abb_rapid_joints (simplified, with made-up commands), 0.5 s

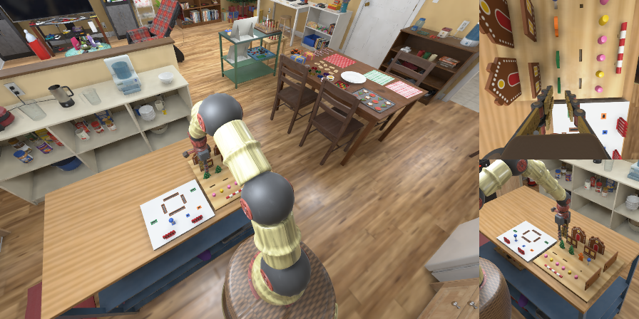R joints 6 32 28 80 1 39 87, 664 -59 981, 1 1 -100, -100 6 -1, 26. Torso joints 361. Base. Camera 41 147 1846, 50 -36 -78, -58 -81 0
MoveAbsJ [5.6,32.2,28.2,80.3,0.8,38.7,87.5], v10, fine, tool0;
g_MoveTo 25.9;
Set_torso [360.9];
Set_base [0.0,0.0,0.0];

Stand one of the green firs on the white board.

MoveAbsJ [5.5,36.2,29.4,78.3,0.8,35.8,87.6], v100, fine, tool0;
g_MoveTo 11.9;
Set_base [-0.1,-0.2,0.0];
